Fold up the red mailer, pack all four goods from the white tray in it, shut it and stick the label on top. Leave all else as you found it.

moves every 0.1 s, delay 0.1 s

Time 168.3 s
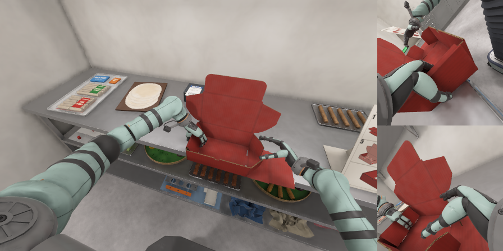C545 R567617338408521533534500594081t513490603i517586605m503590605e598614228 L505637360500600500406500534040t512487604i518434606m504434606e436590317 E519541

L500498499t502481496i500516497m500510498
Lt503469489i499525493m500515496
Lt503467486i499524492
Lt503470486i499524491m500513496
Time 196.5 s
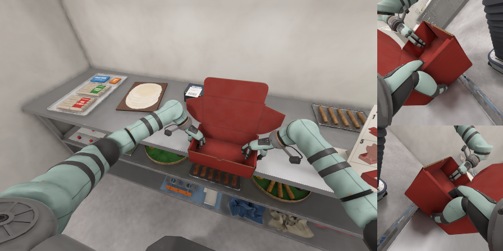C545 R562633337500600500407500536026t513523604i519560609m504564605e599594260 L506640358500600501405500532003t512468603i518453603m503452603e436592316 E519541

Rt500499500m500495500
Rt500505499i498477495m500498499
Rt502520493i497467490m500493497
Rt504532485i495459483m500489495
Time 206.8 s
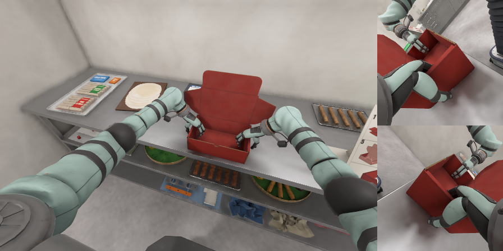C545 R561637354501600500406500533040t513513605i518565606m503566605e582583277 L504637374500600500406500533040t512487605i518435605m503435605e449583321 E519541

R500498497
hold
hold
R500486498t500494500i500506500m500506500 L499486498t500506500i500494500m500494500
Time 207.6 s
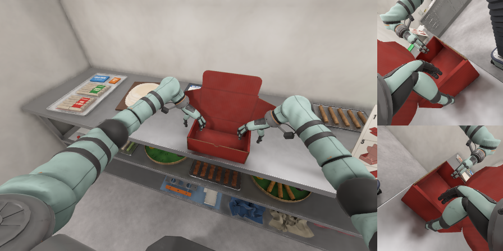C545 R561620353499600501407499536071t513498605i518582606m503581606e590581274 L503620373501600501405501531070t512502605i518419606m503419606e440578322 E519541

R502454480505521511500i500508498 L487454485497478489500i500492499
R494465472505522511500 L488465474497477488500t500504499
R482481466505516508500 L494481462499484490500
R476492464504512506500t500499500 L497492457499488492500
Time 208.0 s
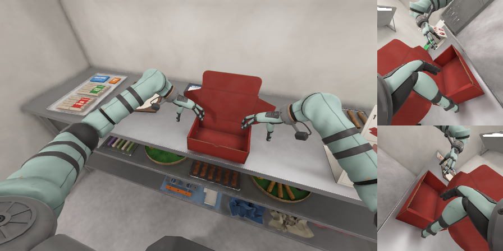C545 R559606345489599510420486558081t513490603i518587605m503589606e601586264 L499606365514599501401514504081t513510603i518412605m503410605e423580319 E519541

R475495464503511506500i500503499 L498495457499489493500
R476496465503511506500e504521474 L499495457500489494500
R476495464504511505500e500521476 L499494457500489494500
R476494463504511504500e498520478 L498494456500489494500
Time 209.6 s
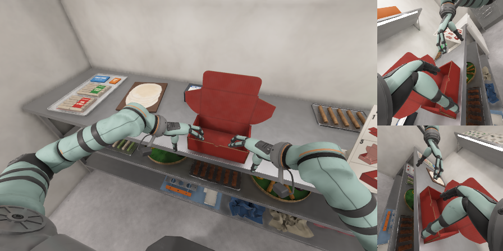C545 R540602317482595525445469577081t513489603i518588604m503590606e604604242 L498602332530595508408531474081t513511603i518411604m503410605e398588299 E519541

hold
hold
hold
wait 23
Le507514497
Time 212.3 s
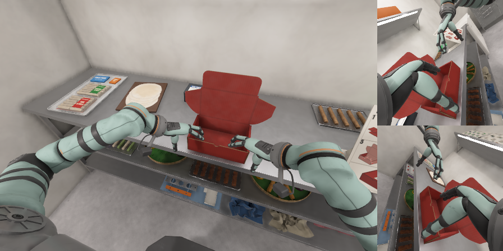C545 R540602317482595525444469577081t513489603i518588604m503590606e604604242 L498602332530595508408531474081t513511603i518411604m503410605e398588299 E519541

Le518533490
Le527542486
Le534543484
Le539541484
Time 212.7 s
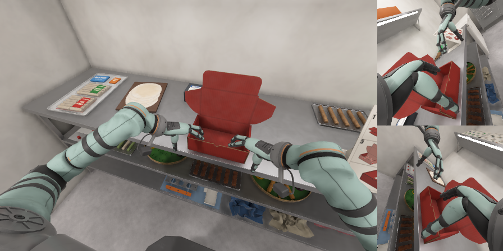C545 R540602317482595525444469577081t513489603i518588604m503590606e604603242 L498602332530595508409531475081t513511603i518411604m503410605e408604293 E519541

Le543536484
Le547531484
Le550526484
Le553521485
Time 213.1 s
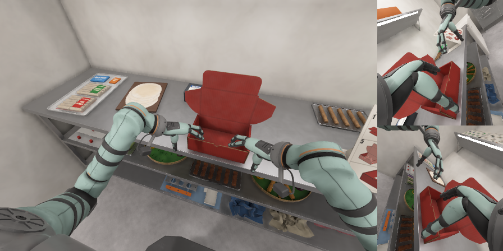C545 R540602317482595525444469577081t513489603i518588604m503590606e604603243 L498602332531595508409532474081t513511603i518411604m503410605e428618286 E519541

Le554515486
Le546508489
hold
hold
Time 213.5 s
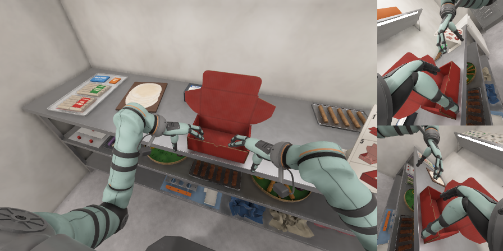C545 R539602317482595525445469577081t513489603i518588604m503590606e604603243 L498602332531595508409532474081t513511603i518411604m503410605e444622281 E519541

hold
hold
hold
hold
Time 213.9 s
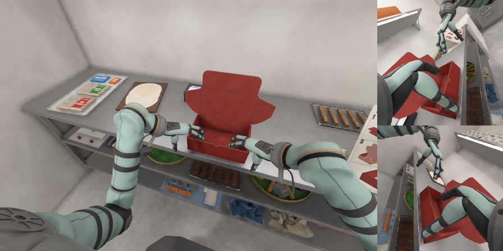C545 R540602317482595525445469577081t513489603i518588604m503590606e604603243 L498602332530595508408531474081t513511603i518411604m503410605e445622281 E519541

hold
hold
B500503500
B502508500
B503513500
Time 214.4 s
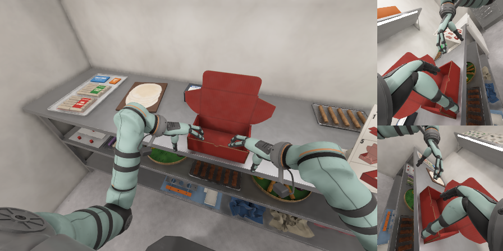C545 R539602318482595525445469577081t513489603i518588604m503590606e603604243 L498602332530595508408531474081t513511603i518411604m503410605e444622282 E519541

B504519500
B505524500
B506529500
B507534500
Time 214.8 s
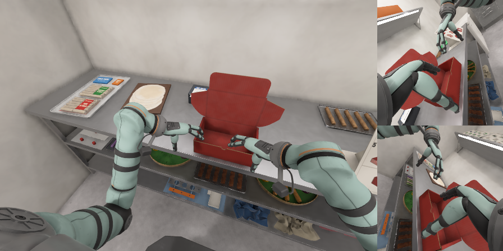C545 R539602318482595525445469577081t513489603i518588604m503590606e605603242 L498602332530595508408531474081t513511603i518411604m503410605e445622281 E519541

B508539500
B509543500
B510547500
B511551500
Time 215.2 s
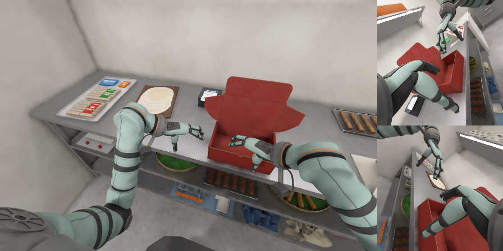C545 R539602318482595525445469577081t513489603i518588604m503590606e603603243 L498602332530595508408531474081t513511603i518411604m503410605e444622282 E519541

B512555500
B513559500
B513561501
B513564501
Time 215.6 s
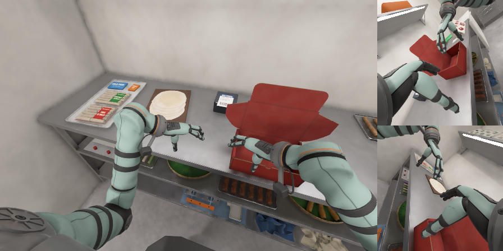C545 R539602317482595525445469577081t513489603i518588604m503590606e607603241 L498602332530595508408531474081t513511603i518411604m503410605e447622280 E519541

B514566500
B515568500
B515570500
B515570500
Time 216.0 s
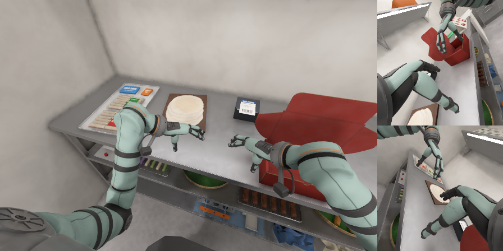C545 R539602317482595525445469577081t513489603i518588604m503590606e604603243 L498602332530595508408531474081t513511603i518411604m503410605e444622281 E519541

B515571500
B515572500
B515571500
B515571500
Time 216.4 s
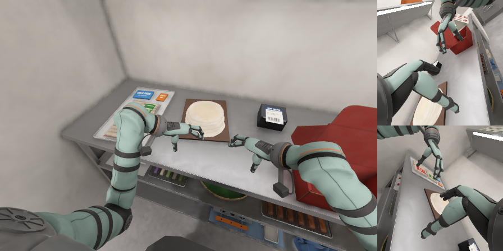C545 R540602317482595525444469577081t513489603i518588604m503590606e604603243 L498602332530595508408531474081t513511603i518411604m503410605e445622281 E519541

B515570500
B515568500
B514567501
B514564501
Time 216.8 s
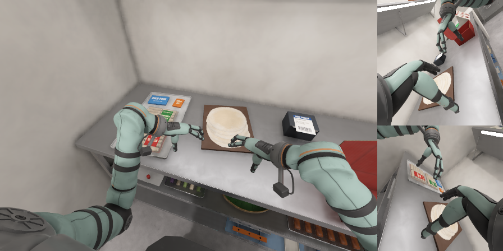C545 R540602317482595525444469577081t513489603i518588604m503590606e604603242 L498602332530595508408531474081t513511603i518411604m503410605e445622281 E519541

B513562500
B512559500
B512556500
B511552500
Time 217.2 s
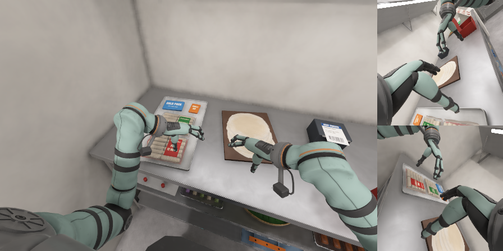C545 R540602317482595525444469577081t513489603i518588604m503590606e607603241 L498602332530595508409531474081t513511603i518411604m503410605e448622279 E519541

B510548500
B510544500
B509540500
B507535500
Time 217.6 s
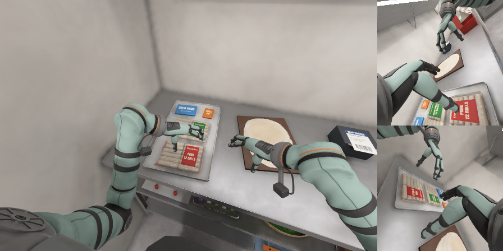C545 R540602317482595525444469577081t513489603i518588604m503590606e605603242 L498602332530595508409531474081t513511603i518411604m503410605e445622281 E519541

B506530500
B506526500
B505521500
B503515500
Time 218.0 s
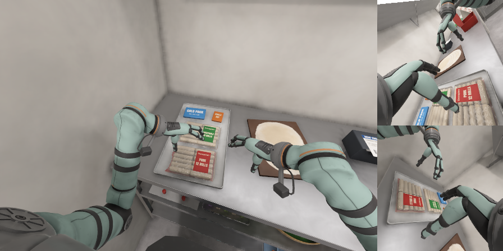C545 R540602317482595525444469577081t513489603i518588604m503590606e606603242 L498602332530595508409531474081t513511603i518411604m503410605e446622280 E519541

B502509500
B501504500
hold
hold
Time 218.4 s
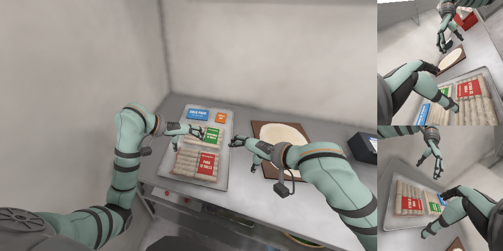C545 R540602317482595525444469577081t513489603i518588604m503590606e605603242 L498602331530595508409531474081t513511603i518411604m503410605e445622281 E519541

hold
hold
hold
hold
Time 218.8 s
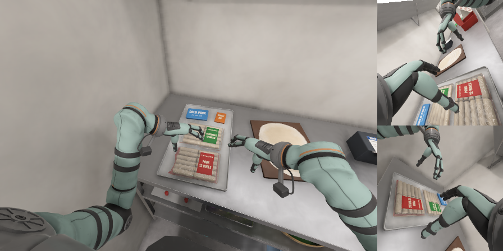C545 R540602317482595525445469577081t513489603i518588604m503590606e604603243 L498602332530595508408531474081t513511603i518411604m503410605e445622281 E519541

hold
hold
hold
hold
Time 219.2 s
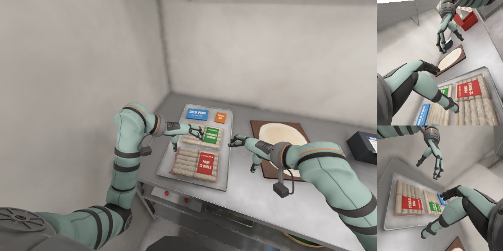C545 R540602317482595525445469577081t513489603i518588604m503590606e604603243 L498602332530595508408531474081t513511603i518411604m503410605e445622281 E519541

hold
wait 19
R490509511500498500500 L495509507500498500500e492501497
R480520523500496500500 L490520515500496500500e483502494
R476524528500496500500 L487524518500496500500e479502493
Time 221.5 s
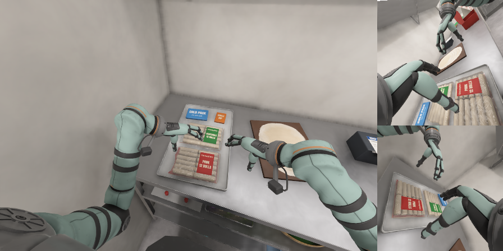C545 R536605321481595524443469576081t513489603i518588604m503590606e602604244 L497605334529595509409531472081t513511603i518411604m503410605e443622281 E519541

R476524528501496500500 L486524518500496500500e480501494
R476524527501496500500 L487524518501495500500e490502493
R478522524501496500500 L489521516501495500500e500503492
R488513514 L494512509
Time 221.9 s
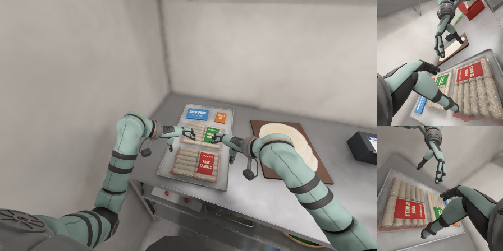C545 R526617335480595523438470572081t513489603i518588604m503590606e590607253 L491617343529595511411531466081t513511603i518411604m503410605e436623277 E519541

R496503504501499500500
hold
hold
hold
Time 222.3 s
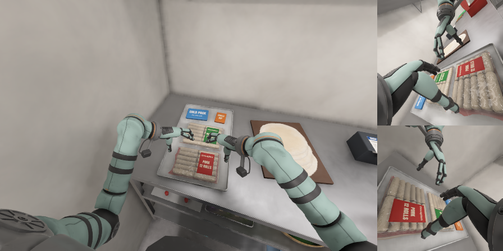C545 R524618336480595523437469571081t513489603i518588604m503590606e588607254 L490619344529595511411531465081t513511603i518411604m503410605e436623277 E519541

hold
R500499500 L500499500
L500498501
R500499500 L500498500
hold
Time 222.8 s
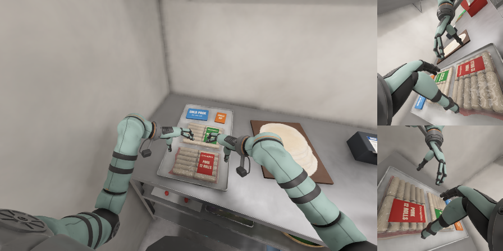C545 R525619336480595523437469571081t513489603i518588604m503590606e588607254 L491618345529595511411531465081t513511603i518411604m503410605e436623277 E519541

R500498499
hold
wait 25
R502514502 L503514501e496501496
R503529504 L505529504e496503492
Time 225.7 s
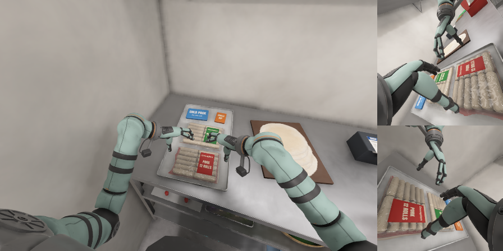C545 R525619337480595523437469571081t513489603i518588604m503590606e588607254 L490619345529595511411531465081t513511603i518411604m503410605e436623277 E519541

R502530504 L504531504e496503491
R501526502 L503526502e494501493
R501522500 L501522500e497501493
R500517499 L501517499e501502493
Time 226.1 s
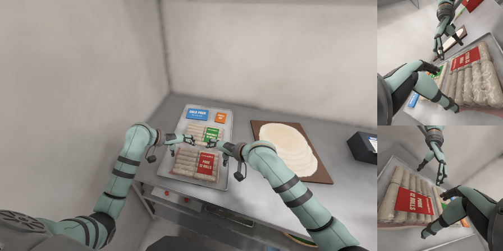C545 R525633338480595523437469571081t513489603i518588604m503590606e586611250 L492633347529595511411531465081t513511603i518411604m503410605e434624273 E519541

R496509500 L505509498e501501497
R492502501 L508502497e499500501
R490498501 L509499497e498500502
R491498501 L509498497e498499502
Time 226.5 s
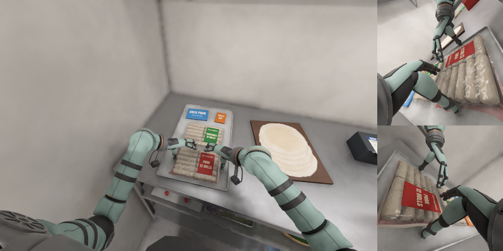C545 R524637339479595523437469571081t513489603i518588604m503590606e584612251 L494637346529595511411531465081t513511603i518411604m503410605e434625272 E519541

R494498500 L506498497e499499502
R497497499t503505502 L504497498t503495502e500500501
R498490499t504507503 L502490498t505493503
R499481499t505508504 L502481498t506492504
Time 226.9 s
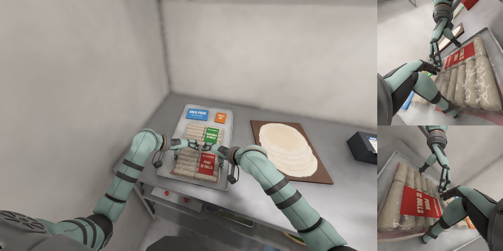C545 R522636340480595523437469571081t509484601i518588604m503590606e582612251 L496637346528595511411530466081t509516601i518411604m503410605e433624273 E519541

R500471498t506509504 L503472498t506490504
R503465495500501501500t507510504 L506466496t507489504
R512464487500503501500t508511504 L516464489500502499500t507489504e505495515
R522465479500505500500 L527464481500504499500t508488504e512495516
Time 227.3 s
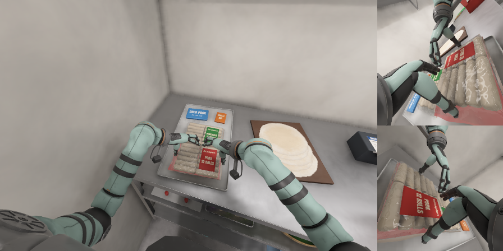C545 R523624338480595524437469571081t510485601i518589604m503590606e587609252 L498625345529595511411531466081t510515601i518411604m503410605e432622278 E519541

R528467474499506500500t508513505 L534466477500505500500t508488504e515495517
R530469472499506501500t509514505 L536468475499505500500t508487505e517494517
R531475471500505501500t509515505 L538474473499504499500t509486505e521496512
R533481470t510516505 L539480471500502499500t509485505e526499506
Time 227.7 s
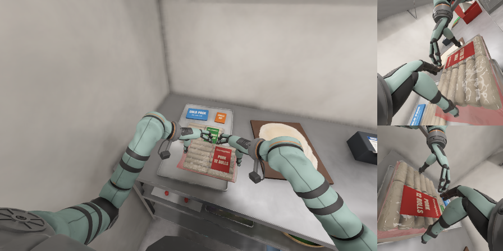C545 R534613329482595525442469576081t510485601i518589604m503590606e596607247 L509613337529595509409530473081t510515601i518411604m503410605e436620284 E519541

R535486469499502501500t510516505 L541486468t510484505e522499506
R537491468t511517505 L542490467t511483505e517496508
R537493468t511517505 L542492467499500499500t511482506e515494511
R533493470t511518505 L539492469t511482505e516493512
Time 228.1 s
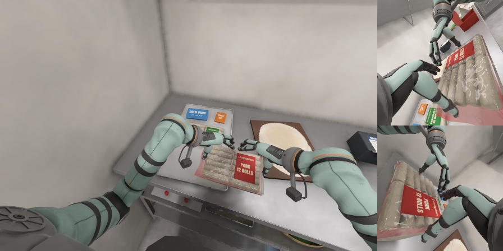C545 R553607314482595525445469577081t511486602i518589604m503590606e612603228 L528607323529595509408530475081t511514602i518411604m503410605e445618289 E519541

R519495481t512518505 L525494479t512481505e512495507
R504497494500501500500t512519505 Le506498502
Rt512520505 Lt512480505
Rt512521506
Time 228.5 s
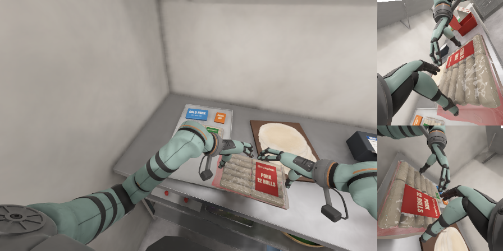C545 R561606308482595525444469577081t511486602i518589604m503590606e615600222 L535606317529595509408530475081t511513602i518411604m503410605e447617291 E519541

Rt512521505 Lt513480505
Rt513522505
hold
Rt513523505 Lt514478505
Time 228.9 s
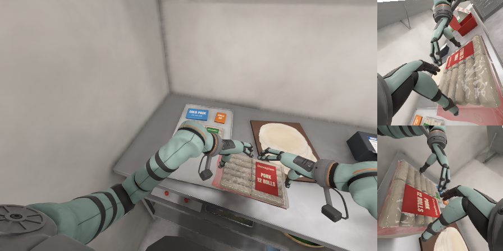C545 R561606307483595525444470577081t511487602i518589604m503590606e615600221 L536606317529595508408530476081t511513602i518411604m503410605e447617291 E519541

hold
Rt514521504 Lt514477505
R494498500500501501500 B500498500
Lt513478504 B500494500
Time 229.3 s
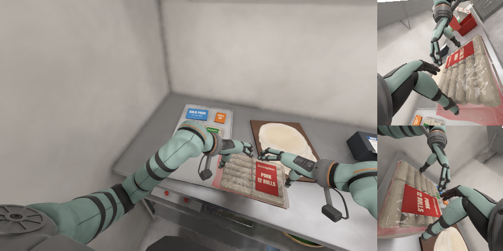C545 R561606308483595525444470577081t511488603i518589604m503590606e615600221 L535606317529595508408530476081t512512603i518411604m503410605e447617291 E519541

Rt515522504 B500488500
Rt515523505 B500481500
B499474500
R499498498 B499468500
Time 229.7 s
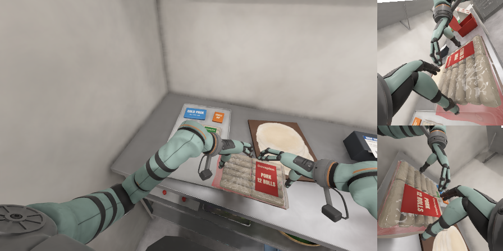C545 R562606307483595525444470577081t512487602i518589604m503590606e618600220 L536606317530595508408531476081t512513602i518411604m503410605e450617290 E519541

Rt514525505 Lt513477504 B499462500
Lt514476505 B499457500
Rt514524505 B499452500
Rt514522504 Lt514475505 B499447500
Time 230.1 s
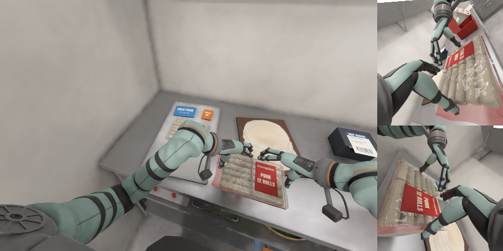C545 R562606307483595525444470577081t513488603i518589604m503590606e616600221 L536606317529595508408530476081t512513602i518411604m503410605e447617291 E519541

Lt514474505 B498443500
Rt513521504 Lt515473505 B498439500
B499436500
B499433500
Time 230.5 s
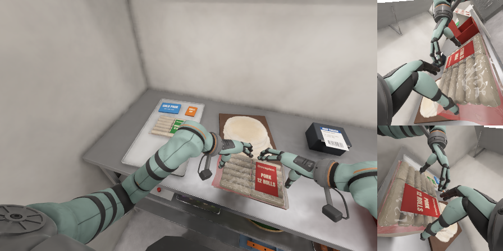C545 R562606307483595525443470577081t513487602i518589604m503590606e616600221 L535606317529595508408530476081t512511603i518411604m503410605e447617291 E519541

Lt514476504 B498431500
Rt513524505 B498430500
Rt513525505 Lt514477504 B498429500
L503497496 B498428500
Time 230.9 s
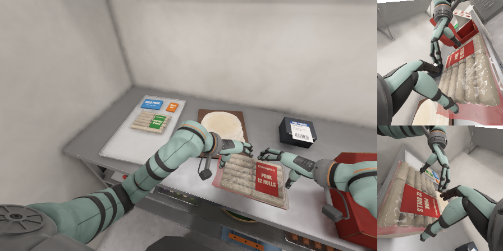C545 R561606307483595525444470577081t513486602i518589604m503590606e619600220 L535606317529595508408530476081t512511603i518411604m503410605e451617290 E519541

Rt513526505 B498428500
Lt514477504 B498429500
Rt513527505 Lt514478504 B499430500
B499432500
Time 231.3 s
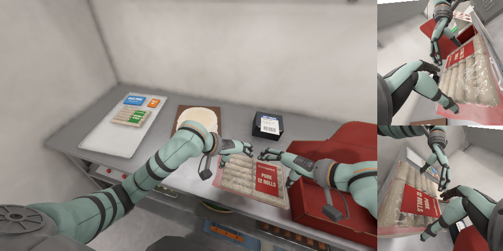C545 R561606308483595525444470577081t512486602i518589604m503590606e618600220 L535606317529595508408530476081t512511603i518411604m503410605e450617290 E519541

Rt514527505 B498435500
Rt514528505 B498438500
Lt515478504 B499442500
Lt515478504 B499446500
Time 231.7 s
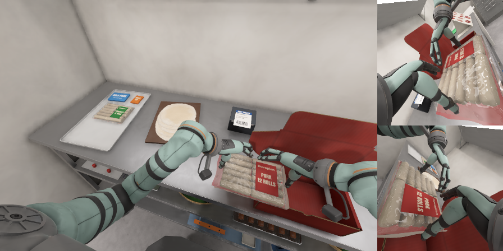C545 R561606308483595525444470577081t512488603i518589604m503590606e617600220 L535606317529595508408530476081t512512603i518411604m503410605e449617290 E519541

Lt515478504 B499450500
B499455501
B499460500
Rt515526504 B499466500
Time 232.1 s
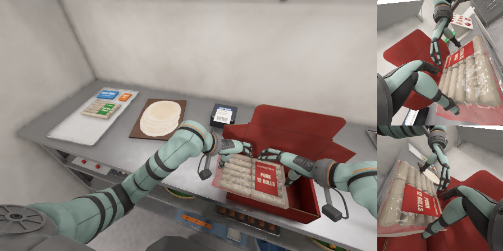C545 R561606308483595525444470577081t512489603i518589604m503590606e616600221 L535606317529595508408530476081t513513602i518411604m503410605e448617291 E519541

B499472500
B499478500
B500485500
B500491500
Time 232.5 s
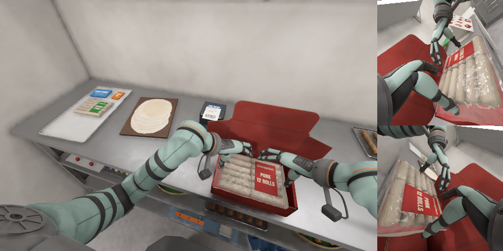C545 R561606308483595525444470577081t512489603i518589604m503590606e614600222 L535606317529595508408530476081t513513602i518411604m503410605e446617292 E519541

Lt514476505
hold
hold
Lt515475505
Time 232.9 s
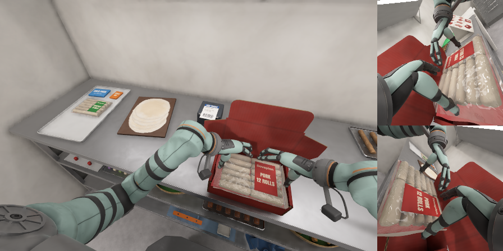C545 R561606308483595525443470577081t512489603i518589604m503590606e615600221 L535606317529595508408530476081t512514602i518411604m503410605e447617291 E519541

hold
hold
Rt515525504
Lt515476505
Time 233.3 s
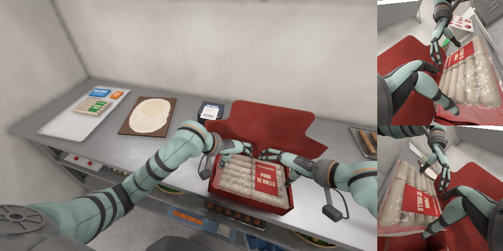C545 R561606307483595525444470577081t512489603i518589604m503590606e615600221 L535606317529595508408530476081t512513602i518411604m503410605e447617291 E519541

hold
hold
hold
R504507515 L513507513
